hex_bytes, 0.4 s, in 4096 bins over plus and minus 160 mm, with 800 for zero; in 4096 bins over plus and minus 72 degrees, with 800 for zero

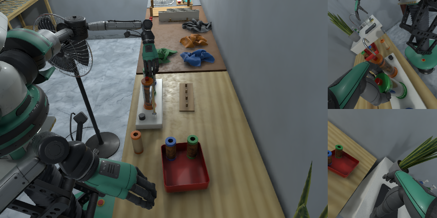R -111 502 270, 0 100 0, 100 0 0, 96, tips 15 -12 123, 21 106 124, 4 106 125, -13 107 122, -28 104 102. L -109 623 1000, -1 100 0, -10 0 100, 51, tips 15 -14 124, 22 -79 125, 4 -80 125, -13 -72 122, -28 -74 109. Base. Camera 806, -3 66 75, 100 4 0

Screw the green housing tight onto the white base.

80080080080080080000080080080080080080080080080080080080080080080080080D7F77FC7FDB879FD80A8D682780C7748158027C68098008008008008008007FF801801
